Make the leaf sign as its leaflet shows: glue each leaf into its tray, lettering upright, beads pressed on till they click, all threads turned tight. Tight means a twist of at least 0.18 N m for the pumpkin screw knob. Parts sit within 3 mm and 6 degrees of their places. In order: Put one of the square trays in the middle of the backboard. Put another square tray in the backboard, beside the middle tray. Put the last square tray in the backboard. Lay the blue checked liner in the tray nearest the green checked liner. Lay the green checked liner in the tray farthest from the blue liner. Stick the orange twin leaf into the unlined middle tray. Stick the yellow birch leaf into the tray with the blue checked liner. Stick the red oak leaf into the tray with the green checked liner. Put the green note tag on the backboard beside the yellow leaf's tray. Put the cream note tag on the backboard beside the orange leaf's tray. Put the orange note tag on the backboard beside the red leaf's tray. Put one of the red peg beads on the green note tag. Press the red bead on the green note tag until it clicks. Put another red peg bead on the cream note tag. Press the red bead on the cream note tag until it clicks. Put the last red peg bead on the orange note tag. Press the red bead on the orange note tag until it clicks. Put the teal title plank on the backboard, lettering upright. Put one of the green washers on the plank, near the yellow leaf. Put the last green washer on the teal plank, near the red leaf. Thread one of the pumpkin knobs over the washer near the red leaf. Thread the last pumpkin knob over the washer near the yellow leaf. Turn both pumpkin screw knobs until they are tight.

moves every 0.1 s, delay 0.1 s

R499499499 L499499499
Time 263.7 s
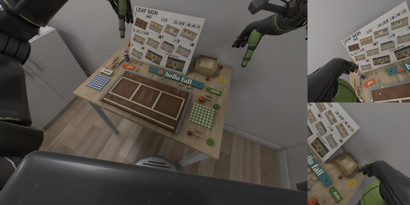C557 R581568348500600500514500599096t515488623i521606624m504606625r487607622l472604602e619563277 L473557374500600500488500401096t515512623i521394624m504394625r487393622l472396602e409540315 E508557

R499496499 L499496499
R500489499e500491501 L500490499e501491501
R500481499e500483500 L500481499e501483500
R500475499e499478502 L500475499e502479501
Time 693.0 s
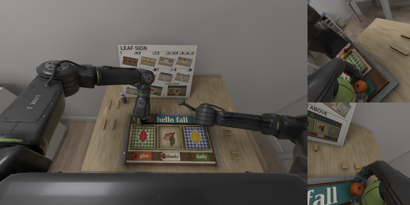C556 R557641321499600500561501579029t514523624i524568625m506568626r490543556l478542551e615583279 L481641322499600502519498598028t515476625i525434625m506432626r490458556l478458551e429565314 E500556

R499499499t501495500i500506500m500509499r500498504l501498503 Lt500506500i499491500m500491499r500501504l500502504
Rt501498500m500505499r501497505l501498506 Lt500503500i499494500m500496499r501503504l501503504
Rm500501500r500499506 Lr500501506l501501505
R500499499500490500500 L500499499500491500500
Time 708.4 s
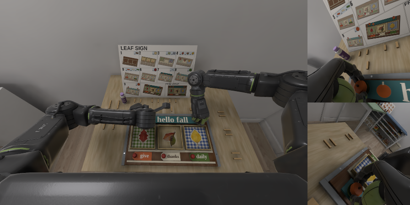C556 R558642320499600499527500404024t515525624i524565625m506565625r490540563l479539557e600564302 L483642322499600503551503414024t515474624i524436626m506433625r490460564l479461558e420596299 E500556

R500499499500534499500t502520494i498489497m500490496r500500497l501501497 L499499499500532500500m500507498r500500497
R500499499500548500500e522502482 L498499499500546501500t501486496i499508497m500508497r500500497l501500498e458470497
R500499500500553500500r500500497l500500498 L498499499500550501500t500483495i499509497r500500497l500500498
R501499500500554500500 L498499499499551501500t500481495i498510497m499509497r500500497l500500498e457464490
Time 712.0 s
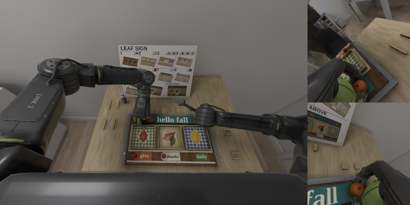C556 R558642321500600500561500579024t513526624i523564625m506564625r490543556l478542551e615583279 L482642322499600502519498598023t515473624i525437625m506434625r490457556l478459551e430564315 E500556

Rt503512497i499494498m500494498 Lt499489497i499506498m500506498
Rt500502500i500499500m500499500 L501499499500500500500t500498500i500501500m500501500
Rt500498500i500502500m500502500 Lt500502500i500498500m500498500
Rt500496500i500504500m500504500 Lt500503500i500496500m500496500
Rt501493500i500509500m500508500r500499501l500499501 Lt499506500i500491500m500493500r500501501l500501501
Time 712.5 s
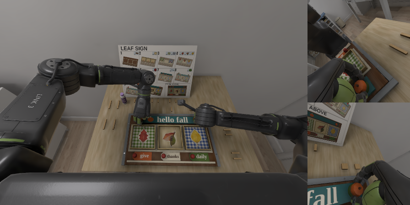C556 R558642321500600500561500579029t513523624i524567625m506567625r490543556l478542551e615583279 L482642322499600502519498598028t516475624i525434625m506431625r490457556l478459551e431564315 E500556

Rm500508500r500498504 Lt499506500i499491500r500501502l500501504
Rt502498500m500505500l501498505 L499499499i499494500r500502506l500501503
Rr500499507l501499504 Li499498500m501499500r500501504l501501506
R499499499500492500500t501501500 L499499499500492500500r500501507l501501504
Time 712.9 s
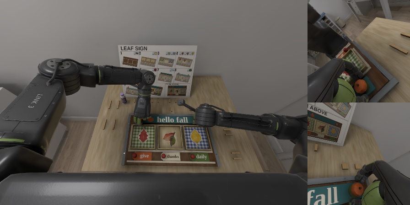C556 R558642321500600500561500579041t514518624i524574626m506575625r490541561l479540555e615583279 L482642322499600502519498598041t515481624i524425625m506425625r490459561l478460555e431564315 E500556

R500499499500471500500r500500504l500500502 L499499499500472499500r500501505l501501504e481502496
R500498499500453500500r500500502 L498499499501456499500r500501503
R500498498500447500500l500500502 L498499499501450499500r500500501e460500488
R500498497501449501500r500500501 L499499499500451498500r500500501
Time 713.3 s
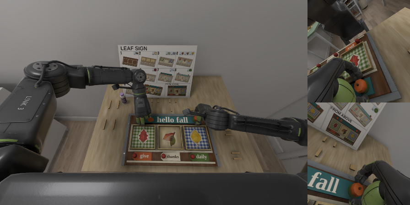C556 R558642321501600499506501600041t515519624i524574626m506575625r490540565l478540557e625573268 L482642322499600503463497593041t515481624i524425625m507425625r490460565l479461559e418564311 E500556

R500498498501454501500l500500502e515472478 L499498499500456498500
R500498499500458501500 L499498499500461499500
R500498500500463501500l501500501 L499499500500465499500e475495487
R500498501501469501500 L499500499501471498500
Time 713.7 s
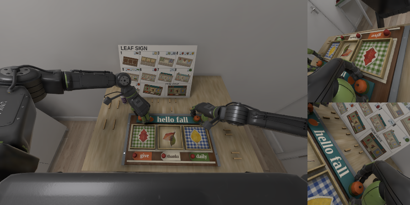C556 R558642320501600499445502583041t515519624i524574626m506575625r490540566l478540559e630563262 L482642322499600502416498554041t515481624i524425625m507425625r490460566l479461559e405563305 E500556

R500498500501472501500 L499499499501474499500
R500498500500473501500 L500499498500475499500e488491493
R500498500500475500500 L499499498500477499500
R500499500501478500500 L499499499500479499500e498482500
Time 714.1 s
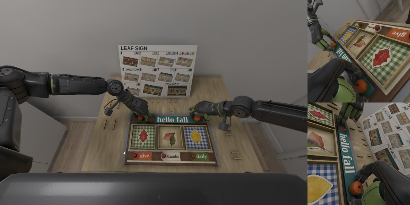C556 R559642321500600499416501555041t515519624i524574626m506575625r490540566l479540559e629560264 L482642322499600502402499519041t515481624i524425625m507425625r490460566l479461559e399559302 E500556

R499499499500480501500 L499499499500481500500
R499499499500480501500 L499499499501481500500
R499499498500479500500 L499499499500481500500e501487501
R499499498500479500500e495509509 L500499498500481499500e494503496
